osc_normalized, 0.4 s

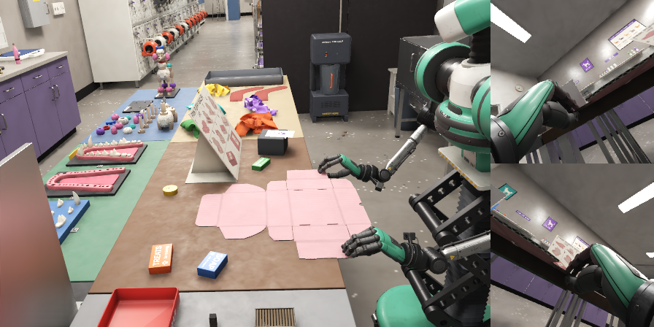R 433 -246 803, 94 -2 -34, 34 -3 94, 4, tips 15 37 124, 21 56 126, 4 56 126, -13 55 122, -28 56 109. L 440 240 805, 94 -3 -35, -35 0 -94, 2, tips 15 -36 125, 21 -53 126, 4 -54 126, -12 -55 122, -28 -56 109. Base. Camera 663 1177 1476, 4 -92 -40, -100 -2 -5

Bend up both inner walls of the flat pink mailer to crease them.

[0.000, 0.000, 0.000, 0.000, 0.000, 0.000, 1.00, 0.007, 0.066, -0.017, 0.000, -0.046, -0.013, -0.001, -0.012, -0.007, -0.002, -0.004, -0.002, -0.002, -0.022, 0.001, 0.000, 0.000, 0.000, 0.000, 0.000, 0.000, 1.00, 0.037, -0.243, -0.156, -0.011, 0.134, -0.079, 0.006, 0.058, -0.038, 0.004, 0.052, -0.014, -0.001, 0.032, 0.000, 0.000, 0.000, 0.000]
